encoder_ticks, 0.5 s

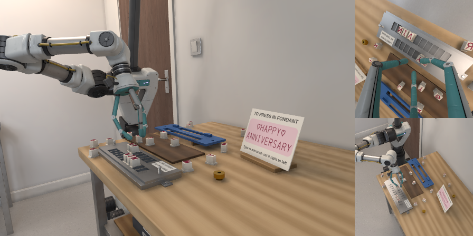R joints 146 60 -115 118 -86 76 55, 574 -206 73, 36 4 -93, -93 -2 -36, 39, tips 0 -26 200, 22 13 200, -22 13 200. Torso joints 145. Camera 1302 -502 268, -84 52 -19, 53 85 -4
3705,2727,743,3394,1074,2915,2671,39,0,-26,200,22,13,200,-22,13,200,145

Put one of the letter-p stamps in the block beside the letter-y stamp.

3727,2518,783,3421,1202,2917,2930,38,0,-26,200,22,13,200,-22,12,200,144
